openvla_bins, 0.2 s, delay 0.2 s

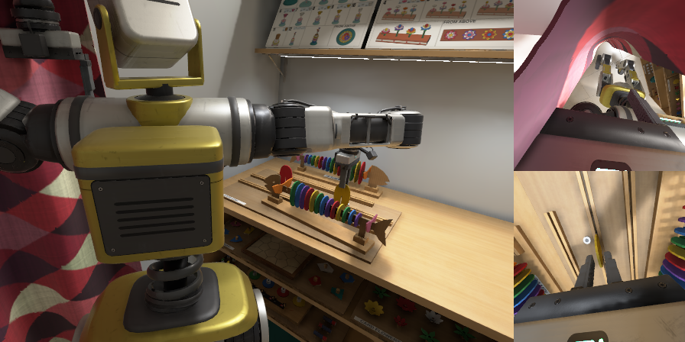R 317 45 995, -3 93 38, -63 27 -73, 20. L -397 -144 541, -3 92 38, 98 -5 21, 110. Base. Camera 520, 3 -92 -38

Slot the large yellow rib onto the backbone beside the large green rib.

128 127 128 128 128 128 0 128 128 128 128 128 128 255 128 128 128
